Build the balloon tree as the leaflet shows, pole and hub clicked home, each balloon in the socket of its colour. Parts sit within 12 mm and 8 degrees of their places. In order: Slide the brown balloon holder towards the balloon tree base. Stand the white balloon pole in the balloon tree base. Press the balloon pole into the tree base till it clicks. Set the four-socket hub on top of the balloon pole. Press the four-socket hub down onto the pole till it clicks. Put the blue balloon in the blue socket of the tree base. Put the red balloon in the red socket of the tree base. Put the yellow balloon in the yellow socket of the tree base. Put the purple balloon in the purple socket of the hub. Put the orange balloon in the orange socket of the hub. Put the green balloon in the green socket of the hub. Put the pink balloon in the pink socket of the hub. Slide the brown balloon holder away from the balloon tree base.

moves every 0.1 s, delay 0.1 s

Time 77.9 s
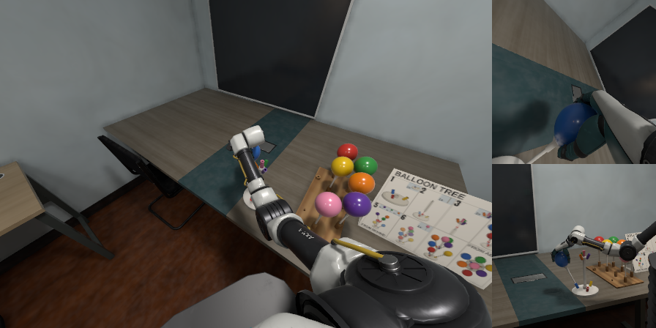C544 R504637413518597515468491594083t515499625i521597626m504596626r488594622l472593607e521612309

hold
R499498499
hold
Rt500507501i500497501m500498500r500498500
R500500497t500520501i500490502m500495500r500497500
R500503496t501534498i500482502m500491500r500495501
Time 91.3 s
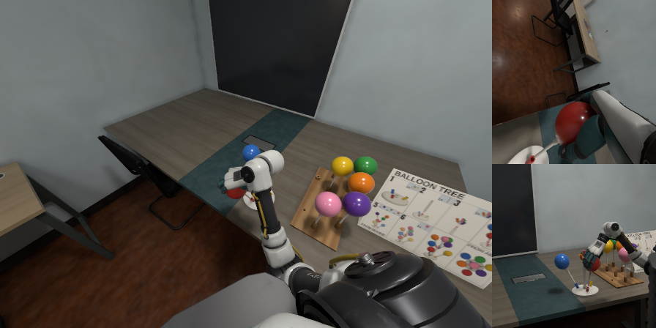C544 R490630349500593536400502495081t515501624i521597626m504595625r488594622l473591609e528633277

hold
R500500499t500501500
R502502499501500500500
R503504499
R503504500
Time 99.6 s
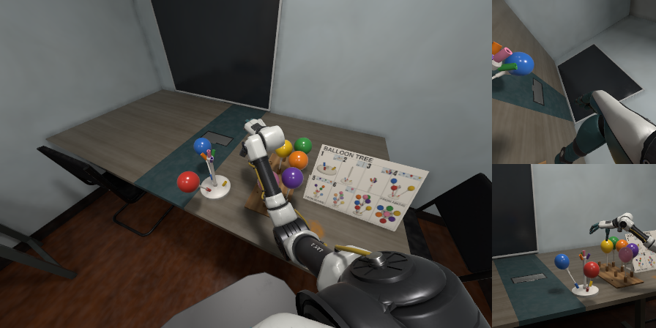C544 R507608407507582557446455571096t516488623i521605625m504606625r488607622l473602604e534622299

hold
hold
R500498498
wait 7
R500498499
R503499500499501500500
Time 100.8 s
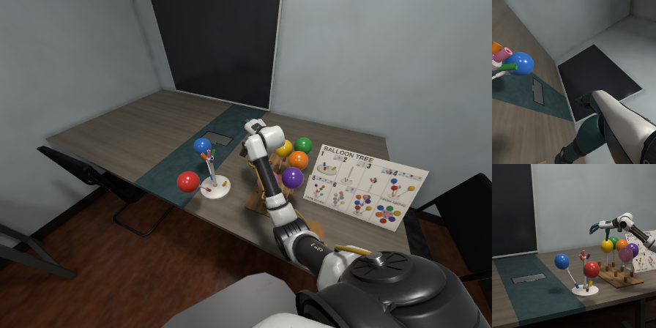C544 R507608407507582557446455571096t516488623i521605625m504606625r488607622l473602604e534623299

R507501502498503500500
R515503505496507501500
R523506508493510501500
R529507511492513502500
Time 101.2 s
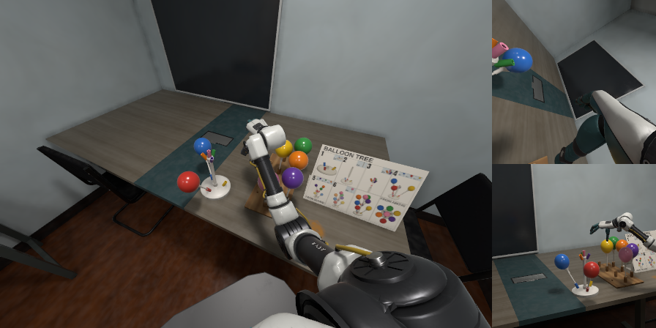C544 R510609408509584554450457575096t516488623i521605625m504606625r488607622l473602604e535622300

R532508512491515503500
R532509512491516504500
R532508511491516503500
R534509511491516503500
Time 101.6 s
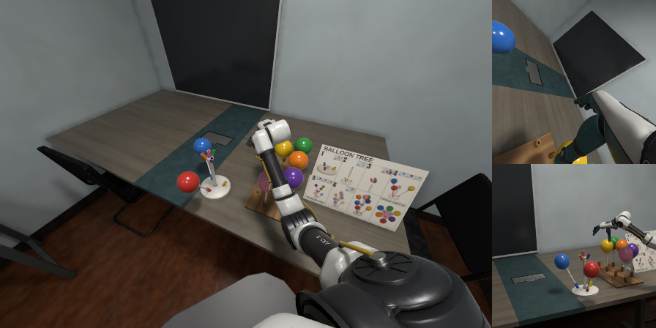C544 R523614413515590541468465588096t516488623i521605625m504606625r488607622l473602604e540618305

R535509511491516503500
R534509509492515503500
R530508508493513503500
R523509506495509502500
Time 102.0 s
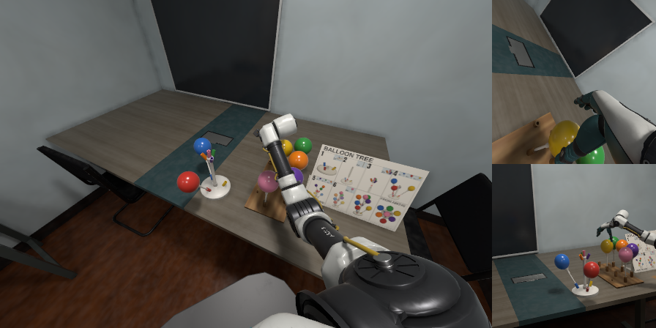C544 R538619417517595525491477597096t516488623i521605625m504606625r488607622l473602604e544612311

R515508504497505501500
R508507501
R502504500500501500500
R500502499
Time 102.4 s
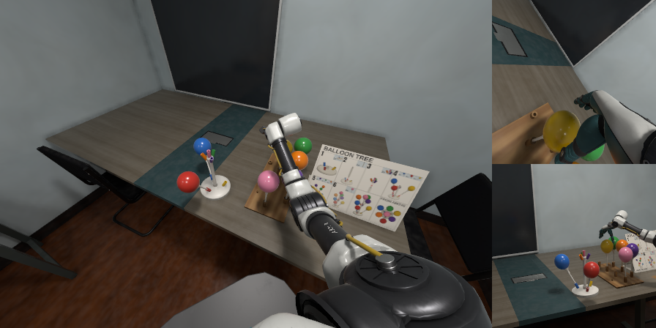C544 R545623419517597518500482598096t516488623i521605625m504606625r488607622l473602604e546610313

hold
hold
hold
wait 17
R500503500
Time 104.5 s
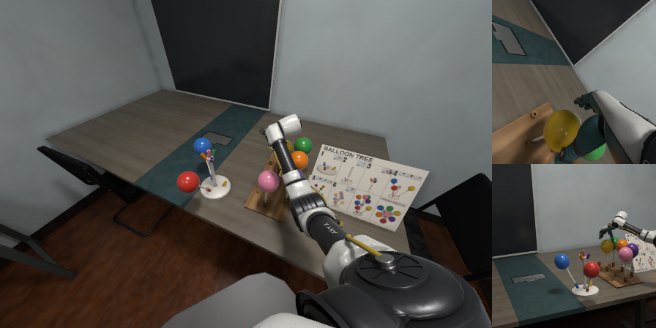C544 R545624420517597518501482598096t516488623i521605625m504606625r488607622l473602604e546610313

R501508501
R502516502
R504521502
R504523502
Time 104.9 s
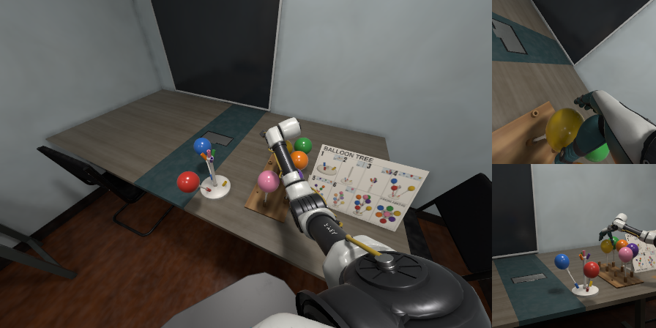C544 R546629421517597518501482598096t516488623i521605625m504606625r488607622l473602604e546610313

R504520502500500500500t499509501i500494501m500493500r500494500l500495503
R502514502i500490501m500488500r500488500
R501509501t500508501m500494500l500496502
R500504500t500504500i500506498m500495500r500496500
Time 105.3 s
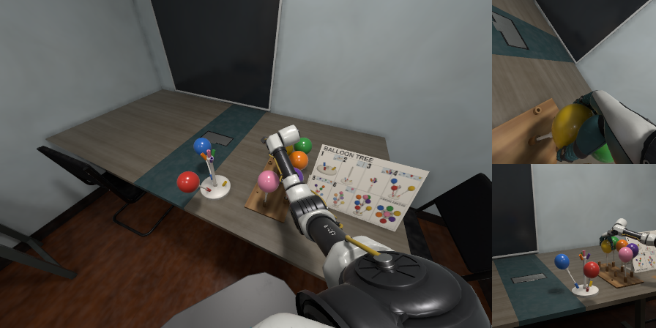C544 R547637422517597517501482598086t515496624i521596627m504597625r488598622l473596607e546611312

R500501499t500505501i500505500m500500501r500499500
Rt500508501i500500501m500499500
Rt500511502i500494502m500498501
Rm500497500r500499500
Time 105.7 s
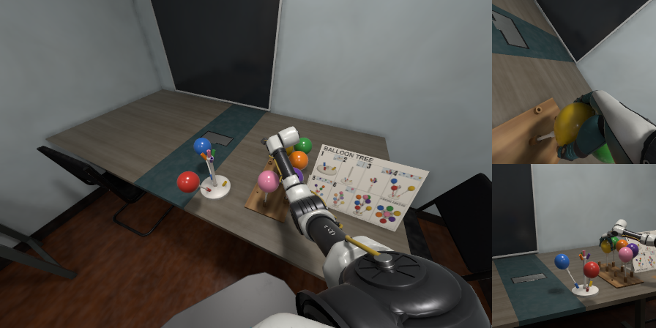C544 R548638422517597517501482598084t515499625i521600626m504597625r488596622l473596607e546611312

Rt501511501i500495501m500496500r500497500l499499500
R500498499t501509501r500498500
R500494499t501507500i499497500m500498500r500499500
R500487499t500505500i499500500r500499500
R500478499t500504500i500501500
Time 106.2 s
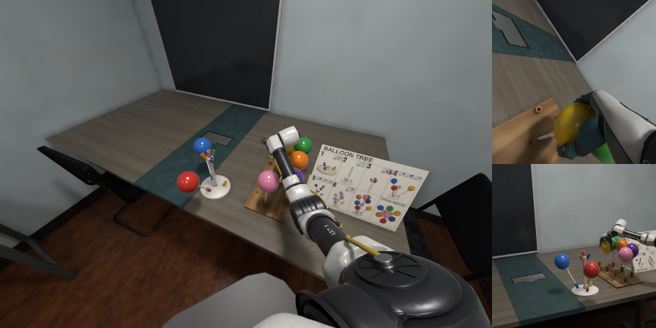C544 R548638422517597517501483599081t515501625i521597626m504596625r488595622l473592608e546611312

R499472498t500503500i500501500
R498472497i500499500l500503499
R495477496500500501500
R486485493500499502500m500498500
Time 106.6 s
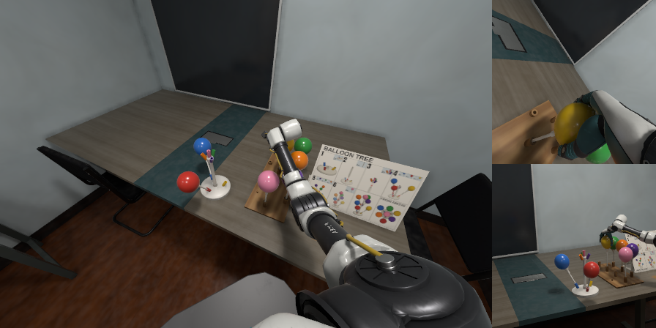C544 R547629422517597517501482598082t515501625i521599626m504596625r488594622l473592608e546609313

R476492488500499504500t499503500m500497500
R465497481500499507500i500499500
R458498477499500509500l500499500
R454498475499499512500i500499500
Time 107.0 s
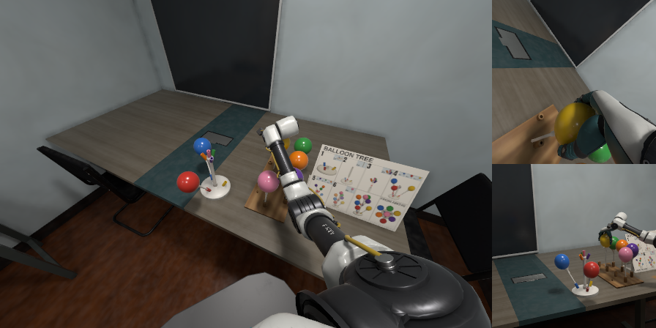C544 R539625418511598518501482598081t515501624i521598626m504595625r488594622l473594607e543611312

R454497475500498515500
R456497474501498516500
R456497474501498516500
R455497473501497515500
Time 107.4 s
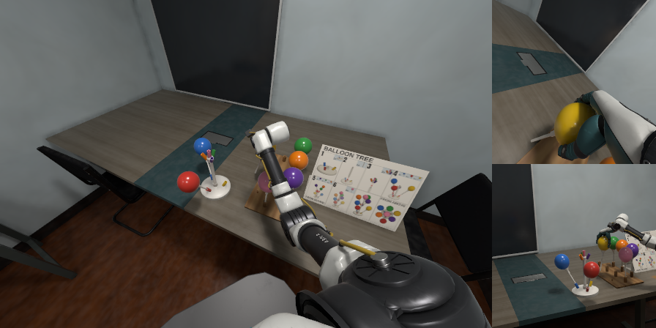C544 R520625408492598518502482598080t515501624i521597626m504595625r488594622l473593607e538618305

R457497473501497513500
R463498476501498510500
R469499481501499507500
R479503489501499504500
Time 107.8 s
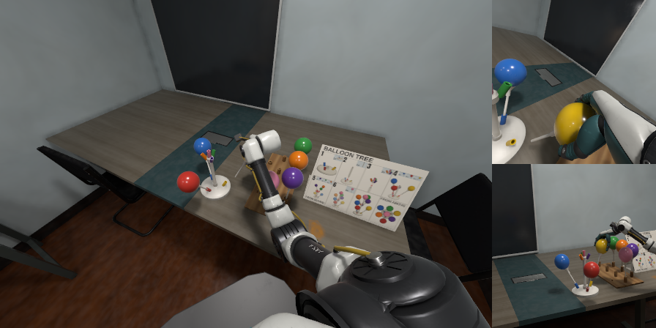C544 R502625398473595519502481598080t515501624i521597626m504595625r488594622l473593607e531624297

R486508494
R493508498
R496505499
hold
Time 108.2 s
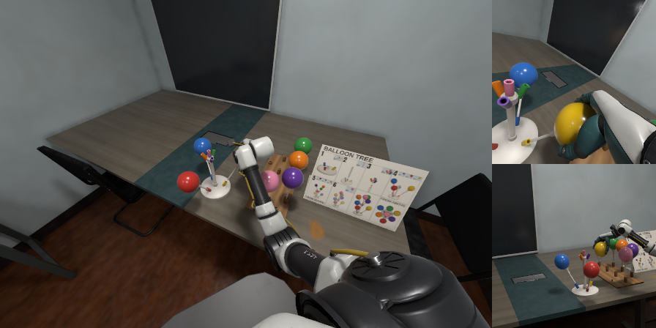C544 R495627395470593519502481598080t515501624i521597626m504595625r488594622l473593607e526625293

hold
R499498498
hold
hold
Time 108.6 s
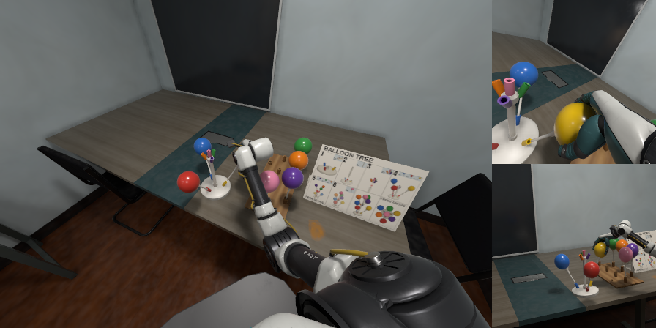C544 R495628395470593519502481598080t515501624i521597626m504595625r488594622l473593607e526625293

hold
R497499498
R495501497501501499500
R493503497
R493504497
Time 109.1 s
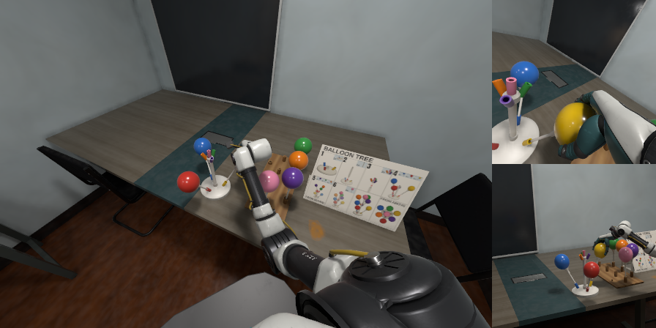C544 R493629394471594520503480598080t515501624i521597626m504595625r488594622l473593607e525626292

R496504499
R498505500
R498505500
R498505500
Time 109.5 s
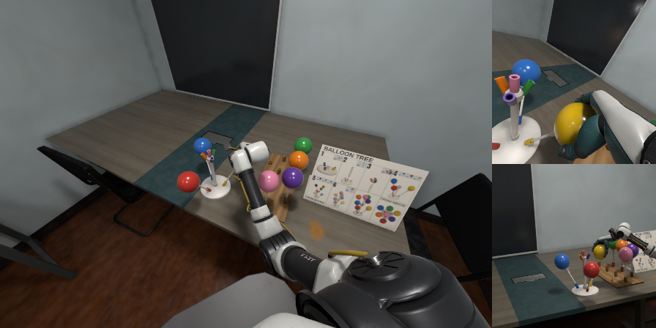C544 R492632395471594520503480598080t515501624i521597626m504595625r488594622l473593607e523626291

R496505499
R495505498
R495504498
R497502499
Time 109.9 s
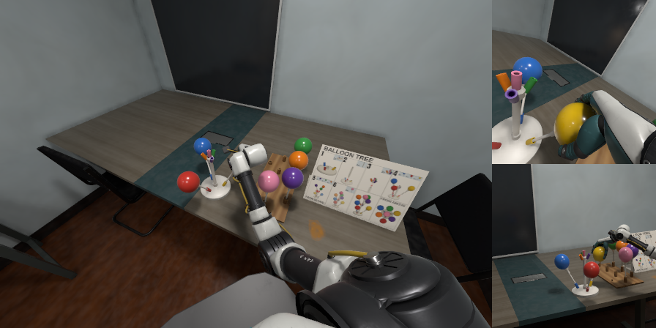C544 R490634395471594520503480598080t515501624i521597626m504595625r488594622l473593607e522626290

R498501499
hold
hold
hold
hold
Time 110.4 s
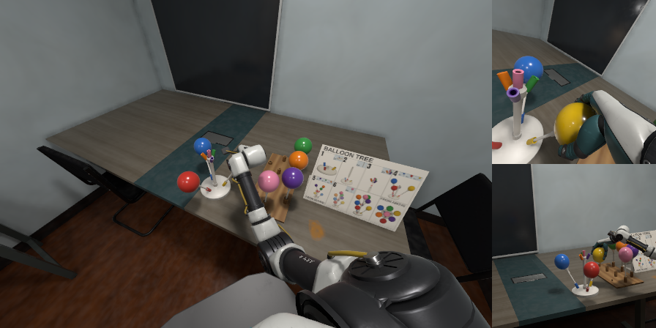C544 R490635395471594520503480598080t515501624i521597626m504595625r488594622l473593607e522626290

R498500499t500508501i500497501m500496500r500499500
R497503499t500514501i500494501m500495500r500498500
R496505499t500517501i500492501m500494500r500497500
R496505499t500514500i500494500m500495499
Rt500504500i500500501m500499500r500499500
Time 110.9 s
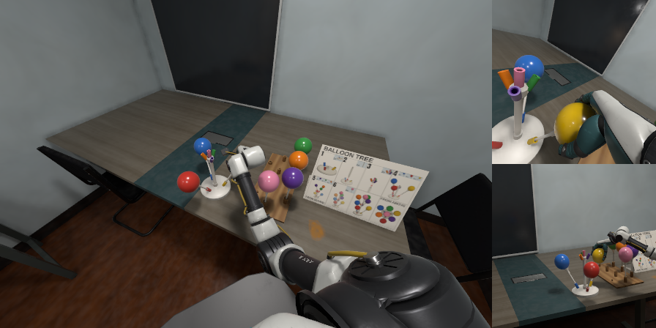C544 R489637395471594520503480598077t515503625i521594627m504594625r488594621l473593607e521627289

R499499499501500500500t500498500i500504500m500502500r500502500l500501500
Rt500495500i500505499m500504500r500505500l500503499
Rt500494500i500503499m500506500r500507500l500505498
Rt500492499i500508498m500507500r500508500l500510495
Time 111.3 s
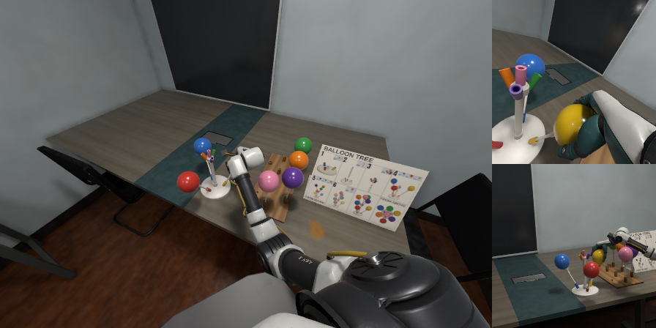C544 R489638395471593520503480598083t515499625i521597627m504596625r487595622l472595607e521627289

Rt500492499i500511497l500507496
Rt500496500i500507498l500503498
R499497498t500497499m500504500r500504500l499502499
R501494497l500501500
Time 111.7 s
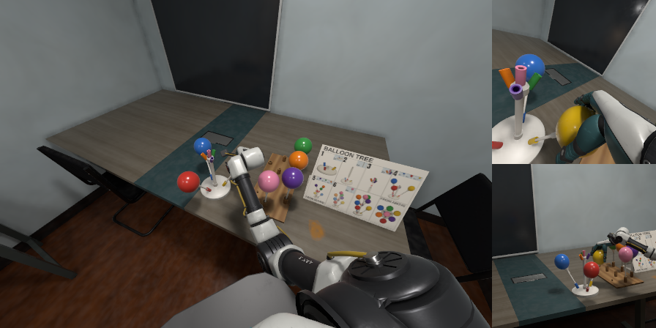C544 R489638395471593520503480598096t515490624i521606624m504603625r487603622l473603603e521627289

R503488496l500501499
R505481495
R507474493
R512468491500502500500
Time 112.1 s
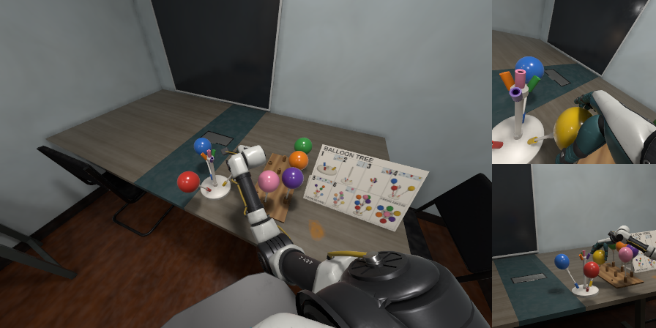C544 R490634394471593520503479598096t515488623i521606624m504606625r487607622l472604602e522627289

R517465488500504499500
R526466482500508498500
R533469477500512497500
R538475475501515495500
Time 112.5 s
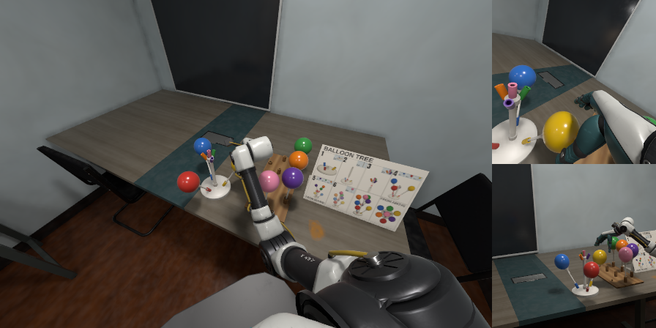C544 R495623390472594522507479598096t515488623i521606624m504606625r487607622l472604602e524626290

R541479474503516493500
R540484472504516491500
R538489471505514490500
R538496470507512488500
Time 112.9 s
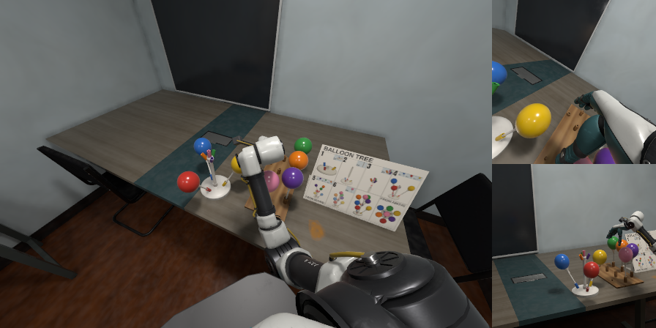C544 R514613380487594531527474593096t515488623i521606624m504606625r487607622l472604602e527629286

R541503469508510487500
R542511472507508488500
R542516475506507489500
R536519482505506490500
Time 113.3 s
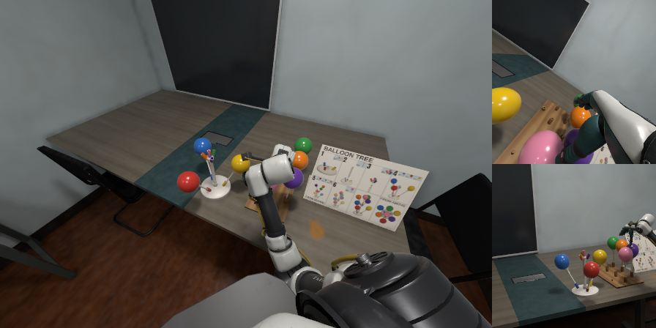C544 R532614368507591541535460584096t515488623i521606624m504606625r487607622l472604602e536635273

R528519489505504493500
R518518496503503495500
R510515501
R504511503
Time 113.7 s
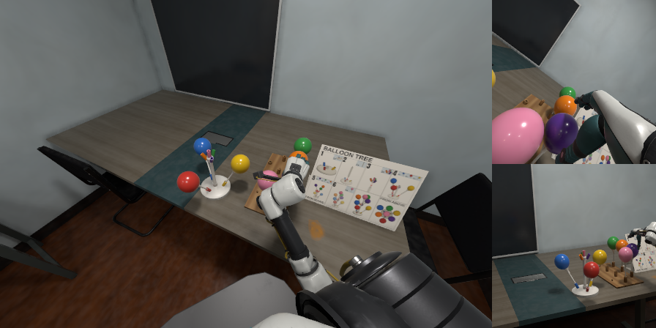C544 R545621364519587546536450579096t515488623i521606624m504606625r487607622l472604602e553636261

R501506503
hold
hold
hold
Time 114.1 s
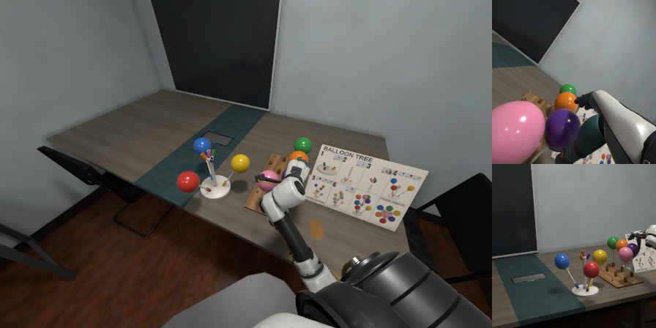C544 R546625365520587546536450579096t515488623i521606624m504606625r487607622l472604602e556635260

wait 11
R499499500
hold
hold
hold
hold
hold
hold
R499503502
R500508505
R502515509
